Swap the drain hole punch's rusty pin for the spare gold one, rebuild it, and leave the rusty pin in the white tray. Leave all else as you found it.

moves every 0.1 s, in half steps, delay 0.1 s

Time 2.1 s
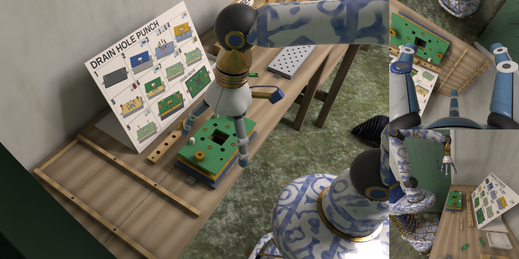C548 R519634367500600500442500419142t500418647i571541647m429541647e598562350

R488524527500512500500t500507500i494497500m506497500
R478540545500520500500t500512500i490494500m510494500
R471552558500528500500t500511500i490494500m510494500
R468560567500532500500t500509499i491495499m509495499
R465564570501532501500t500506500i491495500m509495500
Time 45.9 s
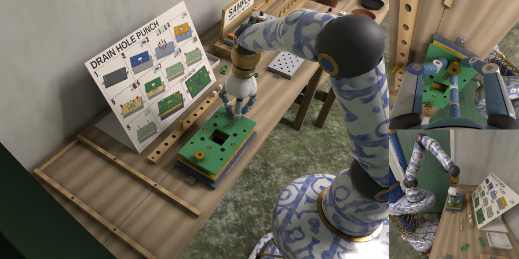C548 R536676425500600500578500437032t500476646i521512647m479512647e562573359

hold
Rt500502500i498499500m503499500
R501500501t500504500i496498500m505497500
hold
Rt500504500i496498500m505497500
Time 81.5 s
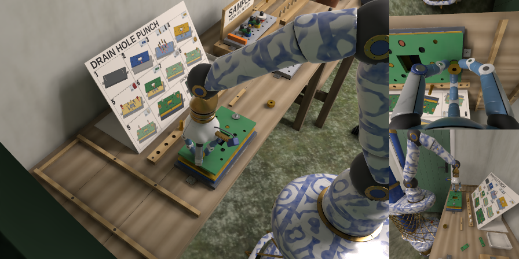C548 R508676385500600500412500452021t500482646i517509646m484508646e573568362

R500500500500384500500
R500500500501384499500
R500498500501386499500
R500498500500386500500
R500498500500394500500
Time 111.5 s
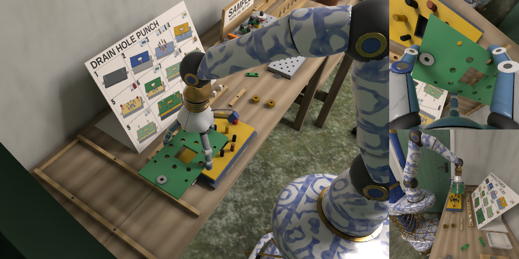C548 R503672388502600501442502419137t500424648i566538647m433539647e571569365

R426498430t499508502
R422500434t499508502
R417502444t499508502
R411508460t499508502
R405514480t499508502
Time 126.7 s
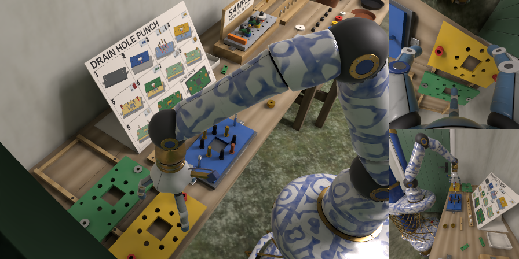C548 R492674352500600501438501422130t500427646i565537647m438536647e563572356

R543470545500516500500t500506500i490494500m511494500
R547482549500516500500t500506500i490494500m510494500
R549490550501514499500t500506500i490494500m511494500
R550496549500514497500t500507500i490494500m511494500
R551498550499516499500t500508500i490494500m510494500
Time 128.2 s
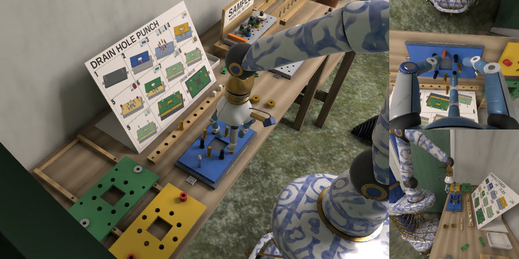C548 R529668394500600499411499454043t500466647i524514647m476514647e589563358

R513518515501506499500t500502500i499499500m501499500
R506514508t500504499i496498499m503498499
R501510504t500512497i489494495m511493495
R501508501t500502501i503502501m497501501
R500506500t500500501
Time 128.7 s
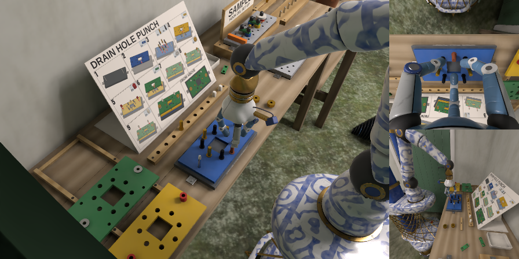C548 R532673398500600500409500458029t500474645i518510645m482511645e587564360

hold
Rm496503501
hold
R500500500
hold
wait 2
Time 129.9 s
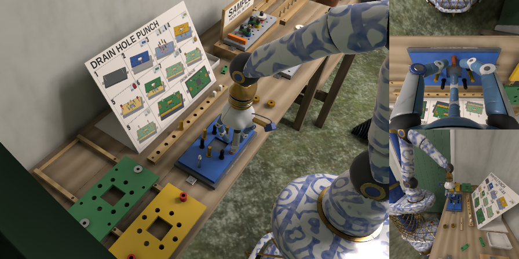C548 R532679398500600500409500458026t500479646i518510647m481511646e585565362

R500518500t500502499i497498499m503499499
Rt500508496i489494495m511494495
Rt500496502i505503503m496503503
Rt500497502
Rt500495503i508505504m493504504
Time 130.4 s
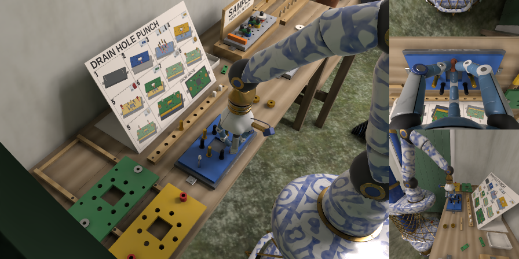C548 R532682398500600500409500458013t500484645i511506644m488507644e582565364

Rt500498501i504502502m497502501
Rt500503500i498499500m502498500
Rt500505500i496497500m505497500
Rt500505500i495497500m504497500
Rt500505500i496498500m505497500
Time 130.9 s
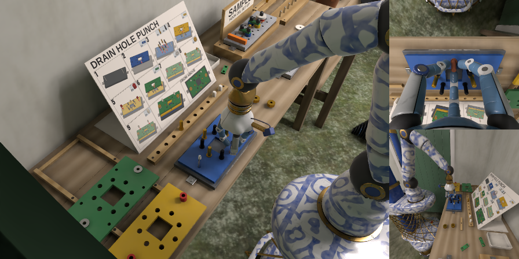C548 R532682398500600500409500458016t500484647i514508647m486508647e582565364

Rt500505500i495498500m505497500
Rt500505500i495497500
Rt500501500m501500500
Rt500503498i496497497m505497497
Rt500508495i490494493m511493493
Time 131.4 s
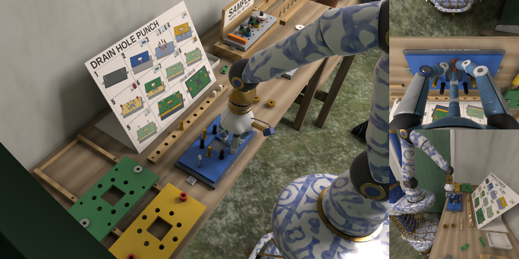C548 R532682398500600500409500458009t500488647i510506648m489506648e583565363

Rt500510495i489494492m513492492
R501498501
R501488501m512493493
R500476500i490494494
R501462499
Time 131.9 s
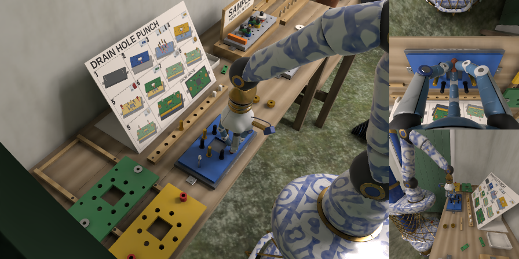C548 R532680398500600500409500458006t500489646i509505646m490506647e583565363

R501452499
R500454500
R500464500t500510495i488493493m513492492
R500482500t500511494i487493492m515491491
Rt500509495i490494494m512493493
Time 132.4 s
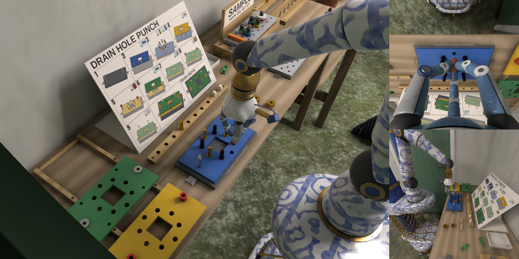C548 R532669398500600500409500458006t500489646i509505646m490506646e589564359

hold
hold
R507486513501498504500t500509496
R514476528503496508500
R517474554506496511500
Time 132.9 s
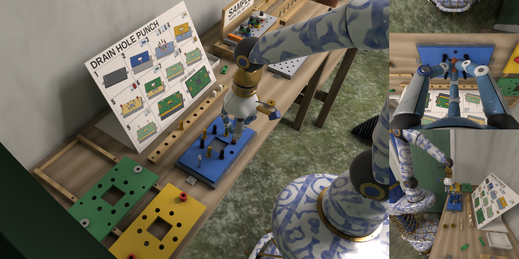C548 R533667400498600501410498457006t500489646i509505646m490506646e590563359

R516478580506494514500
R512488596507494515500
R511498603509494517500i489494494m512492493
R508502603509494517500t500511494i487493492m513491491
R507502605509494517500t500512493i486493491m515490490
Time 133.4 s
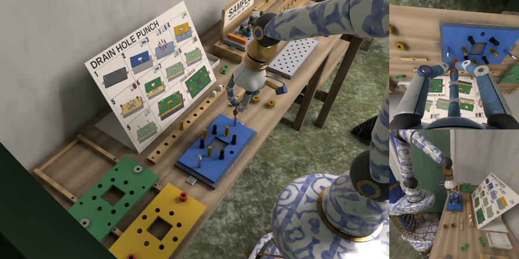C548 R536664424484598506413488452006t500489646i509505646m490506646e591564362

R504502605511494517500t500513493i485492491m516489490
R504504605511494517500
R502506603510494518500
R501508605510494518500
R498508605511494517500
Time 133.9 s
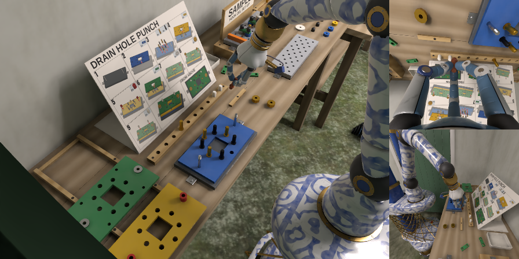C548 R537665453468594512419479446005t500489646i509505646m490505647e586568377

R497510603511494517500
R494512603511494517500
R494512603510494518500
R493512602512494520500e502550572
R488512601513496518500e502556569
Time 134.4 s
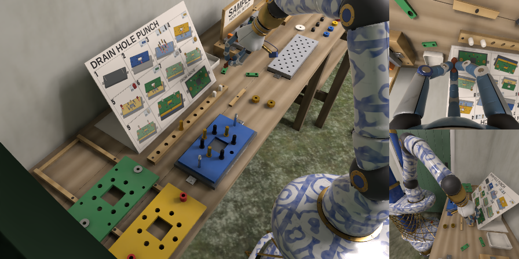C548 R536668482453586517426472438005t500489646i509505646m490505647e585579397

R471512595511496517500
R456514588510496515500
R443514570
R437512550504500504500
R448508527
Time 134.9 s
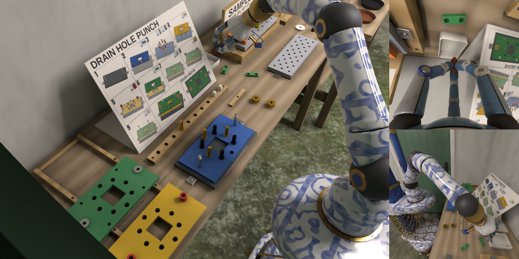C548 R526671505443580521432469434005t500489646i509505646m490505647e583597415

R463506514
R477504506
R486502503
hold
hold
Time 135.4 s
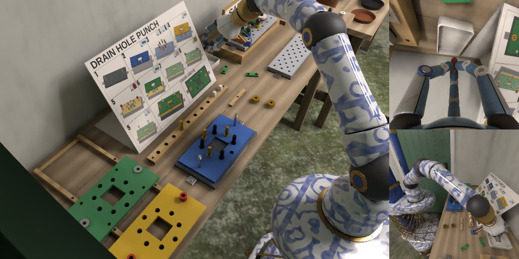C548 R518672509443579522432469434005t500489646i509505646m490505647e578604419

hold
hold
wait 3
R499510501
R494524503
R492536506
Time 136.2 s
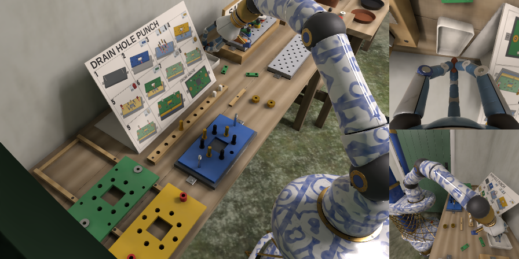C548 R518674509443579523432469434005t500489646i509505646m490505647e578605419

R489542506
R492540506m517489489
R493534504
R494524503
R496516501
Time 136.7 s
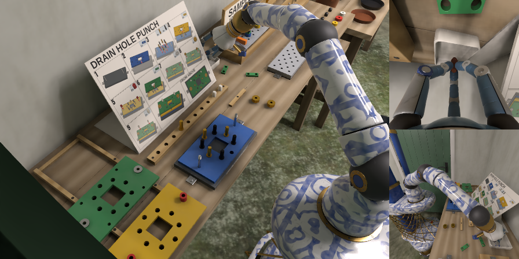C548 R516685510443579522432469434005t500489646i509505646m490505647e577611422

R497506500
hold
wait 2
R500500500t500506497i493496496m509494495
Rt500501500i499500500m501500500
Rt500499500i501500500m499500500
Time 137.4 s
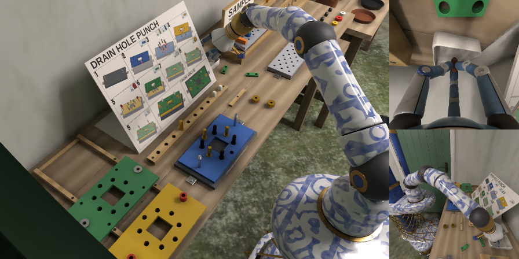C548 R515686510443579523432469434006t500489646i509506646m490505647e576612423

Rt500499500i501501500m499501500
Rt500498499i502501499m498501499
R501498499t500497499i502501499m498501499
R508490497t500493500i505503500m494503500
R514478494i505503501m495503500
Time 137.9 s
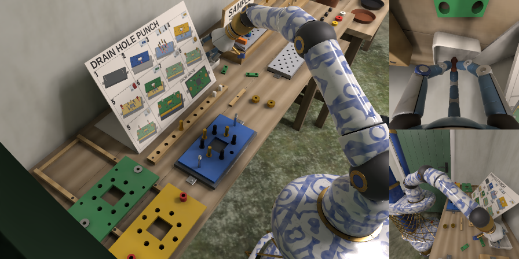C548 R515686510443579523432469434012t500485646i512507646m488507646e577612423

R517466494
R521456493t500499500
R535444487
R552438475499500499500e522438469
R563454456497502497500e525428457
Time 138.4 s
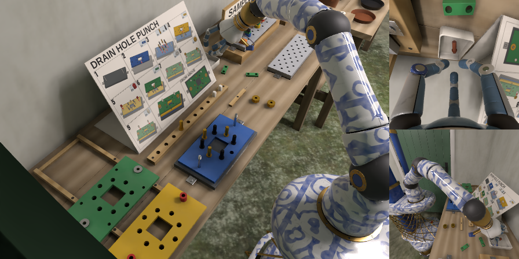C548 R523674507443579523432469434023t500480646i516510647m483510647e580603419

R564476437494502494500
R547486418491502489500
R523486402489504483500
R506486394487506482500
R499486395487506482500
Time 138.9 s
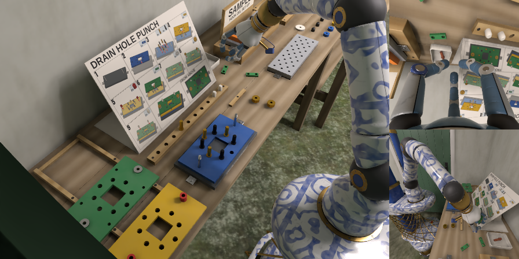C548 R535668486451585520427472438023t500480646i516510647m483510647e585583404

R491488395487506479500
R482490396487506479500
R469494400487506479500
R457500404486506478500
R441504411487508479500
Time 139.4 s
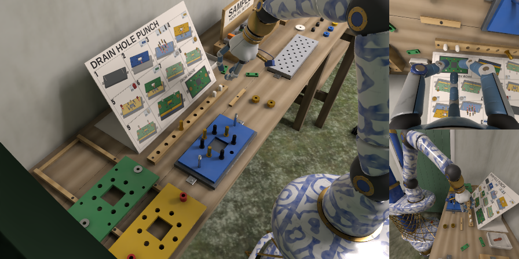C548 R530665458468594513418479446023t500480646i516510647m483510647e582572384

R428506419490508479500
R423510424490506479500
R420512430488506480500
R419512431490508482500e435526486
R420514433493508482500
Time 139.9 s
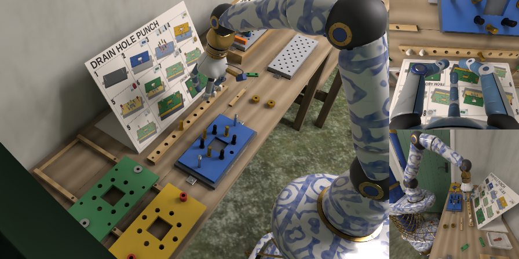C548 R511668436487599505412491454023t500480646i516510647m483510647e570573377

R426516439494506483500
R442520451494504486500
R461524468494502492500
R481524485497502497500
R494516494
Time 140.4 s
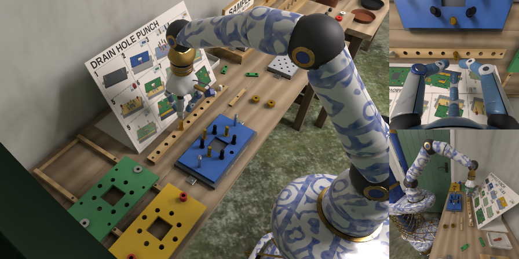C548 R495673423500600500409500458023t500480646i516510647m483510647e555581375

R499510499
hold
hold
hold
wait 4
R500514500
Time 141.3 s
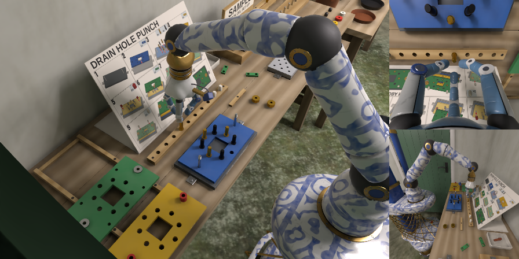C548 R495675423500600500409500458023t500480646i516510647m483510647e554582375

R501530499
R501538499
R500540500
R500534500
R500524500
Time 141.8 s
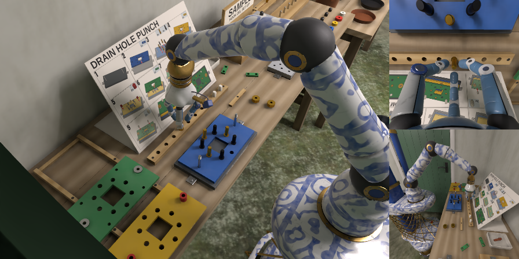C548 R495683422500600500409500458023t500480646i516510647m483510647e552584376

R500512500
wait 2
Rt500502500i498498500m502499500
Rt500505500i496497500m504498500
hold
Rt500505500i495497500m504497500
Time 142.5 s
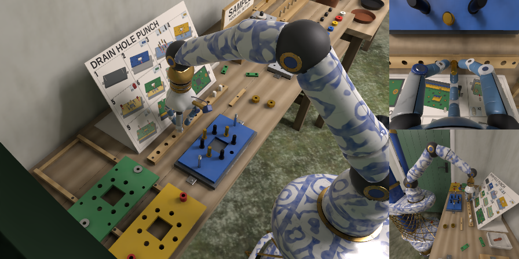C548 R495686422500600500409500458020t500482646i515508647m484509647e551585377

Rt500505500i495498500m504497500
Ri495498500m504497500
Rt500505500i495497500m505497500
Rt500501500i498498499m502499499
Rt500506497i492495495m508496495
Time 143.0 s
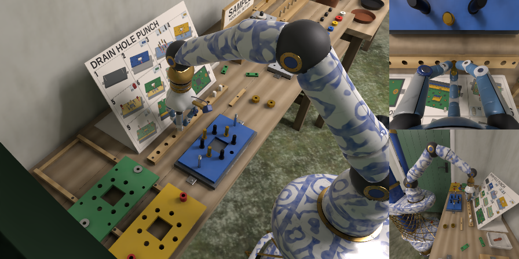C548 R495686422500600500409500458008t500488647i510506648m489506647e551585377

Rt500510494i486492490m514493491
R500498500t500513492i483490488m517491489
R500490500m516491490
R500482500
R500472500i484491490
R500464500
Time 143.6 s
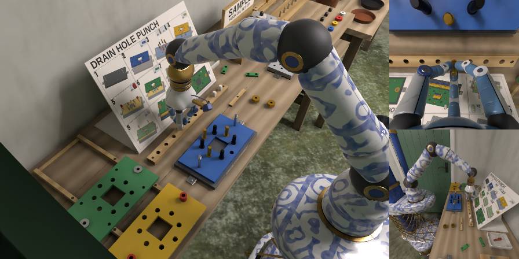C548 R495684422500600500409500458005t500489646i509505646m490506646e551585376

R500464500
R500470500
R500484500
R500494500
hold
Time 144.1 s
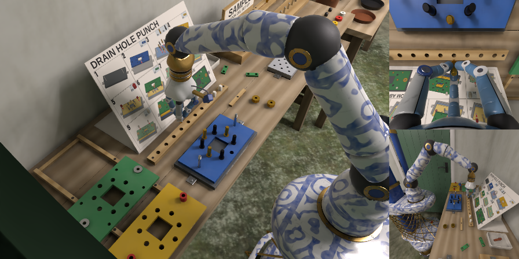C548 R495677422500600500409500458005t500489646i509505646m490506646e554582375

hold
R511484494
R524470484
R549468467
R570476454
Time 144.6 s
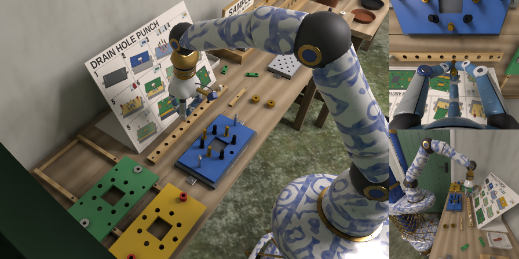C548 R498672420499600500409500458005t500489646i509505646m490506646e556580374

R586486447
R591494441
R593498440
R590502443
R574514453
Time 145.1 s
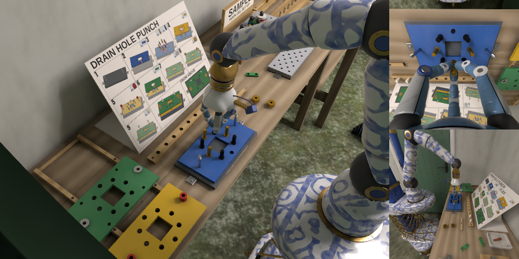C548 R522670404499600501409499458005t500489646i509505646m490505646e577567363

R555528464
R530534481
R508530494
R500522500
R500512500
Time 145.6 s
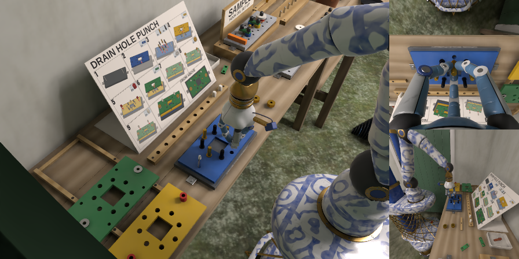C548 R532677398500600500409500458005t500489646i509505646m490505646e585565359

hold
R500502500
R500500500
hold
hold
hold
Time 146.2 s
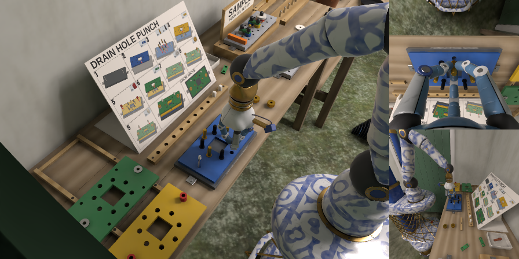C548 R532678398500600500409500458005t500489646i509505646m490505646e583565360

hold
R500512500
R501522499
R500522500
R500518500
R500516500
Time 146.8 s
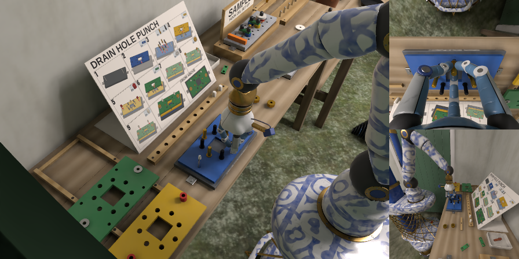C548 R532683398500600500409500458005t500489646i509505646m490505646e581566361

R500514500
R500510500
R500504500
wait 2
Rt500506497i492495495m508495495
Rt500499500i499500500m501500500
Ri501500500m499501500
Rt500499500i501501500m499501500
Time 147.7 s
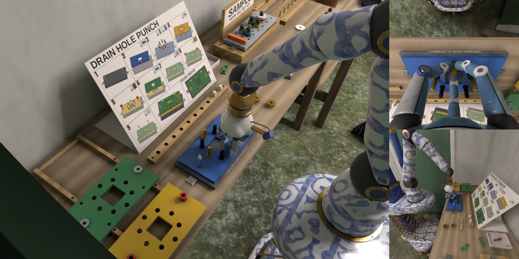C548 R532685398500600500409500458007t500488646i509505646m490505646e579566362

Rt500498500i502501500m498501500
Rt500497500i502501500m498501500
Rt500490500i509505500m492504500
R500498500t500486500i513508500m488507500
R500488500t500482500i516510500m485509500
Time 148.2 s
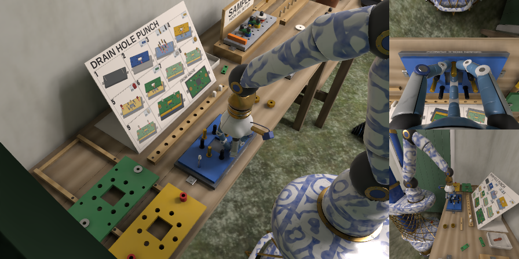C548 R532685398500600500409500458015t500484646i513507647m486508646e579566362

R500478500t500482500i517510500m484510500
R500468500t500482500i517510500m483510500
R499458499t500482500i517510500m483510500
R494452492499496499500t500482500i517510500m483510500
R487452482499492499500t500481500i517510500m483510500
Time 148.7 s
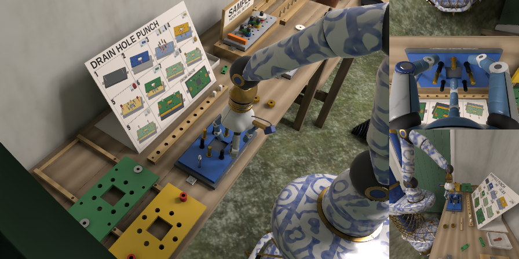C548 R532678398500600500409500458069t500457646i536521647m464521647e584565360

R471458469500488500500t500481500i517510500m483510500
R457466461500484500500t500481500i517509500m483510500
R446476458500482500500t500482500i517509499m483510500
R440486455500484500500t500482499i516509499m484509499
R439492454500486500500t500483495i516509495m484509495
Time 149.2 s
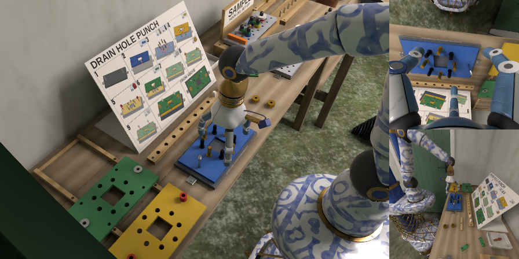C548 R523668389500600500415500447127t500427647i561535647m438536647e586564357

R439494454499486501500t500488495i512507495m489506495
R443498452499484501500m493504496
R447502448499484501500e463510489
R449506444499484501500
R453510442500484500500
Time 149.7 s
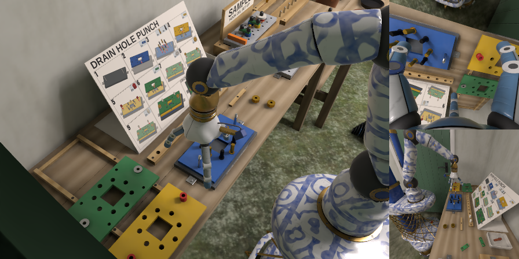C548 R507667376500600500424500436142t500410642i578545642m422545642e576567356

R460514441500484500500
R463518438499484501500
R464520437499484501500
R468522438499486501500
R471524444500488503500
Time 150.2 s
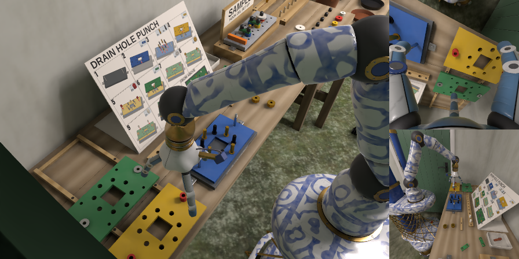C548 R495671359501600500435501424142t500410641i578545642m422545642e566570352

R476524454500488503500
R484524468500490500500
R491522480
R494516489499498501500
R499512496
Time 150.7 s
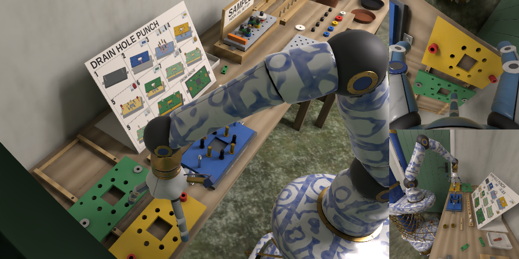C548 R489678348500600501442501419142t500410641i578545642m422545642e559574349

R500508500
R499506501
hold
hold
hold
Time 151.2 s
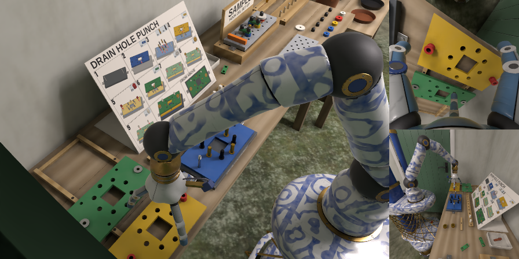C548 R489680347500600500442500418142t500410641i578545642m422545642e558575349

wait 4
R501514499
R501530499
R500542500
R501546501
R500536500
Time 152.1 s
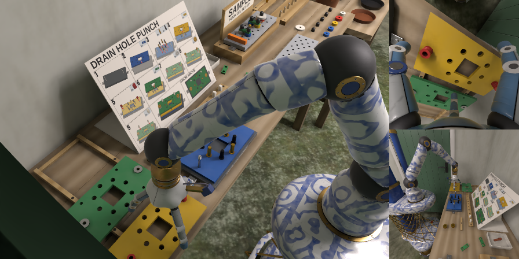C548 R489686347500600500442500418142t500410641i578545642m422545642e555576349

R500522500
R500510500
hold
hold
hold
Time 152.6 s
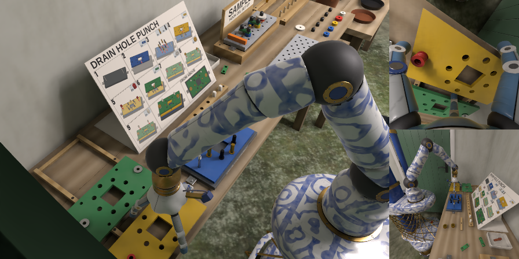C548 R489692347500600500442500418142t500410641i578545642m422545642e553578350

Rt500506503i495497503m505497503
hold
Rt500505503i495497503m505497503
Ri496498503m504498503
Rt500496498i496498502m504498502
Rm504498501
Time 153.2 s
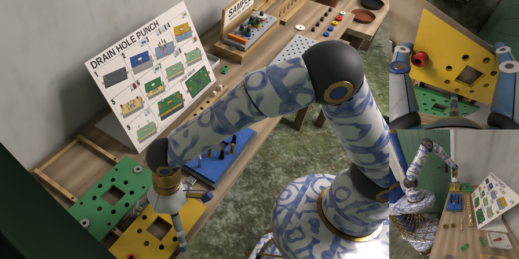C548 R489691347500600500442500418142t500414644i573542645m427542646e553578350

Ri495497501m505497501
Ri495497500m503498500
Ri497499500m500500501
Rt500511505i492496503m509495503
Rt500520508i481489506m521488506
Rt500528508i468482506m535481505
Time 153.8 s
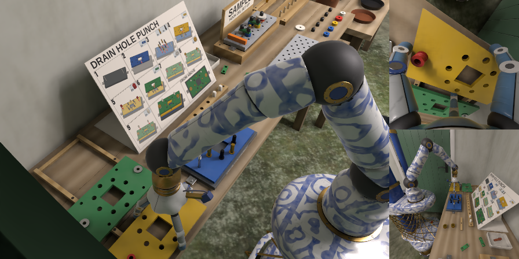C548 R489691347500600500442500418142t500415644i568539647m431539647e553578349

Rt500527507i464480505m537480504
Ri464483504m537482504
Ri463485503m537485503
Ri462486503m538486503
Rm538487503
hold
Rt500521504i462487503m539487503
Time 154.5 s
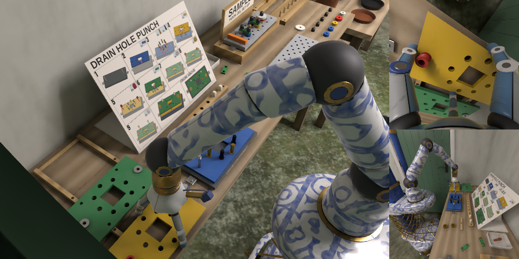C548 R489691347500600501442501419137t500422647i567535648m433535648e553578349

hold
Rt500520504i462488504m539488503
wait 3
Rt500518504i461489504m540489503
hold
hold
Rt500517504
R500498497
R500492497t501516504i460490504m541489503
R499482499
R500472500
R500468500t501513503i459489504
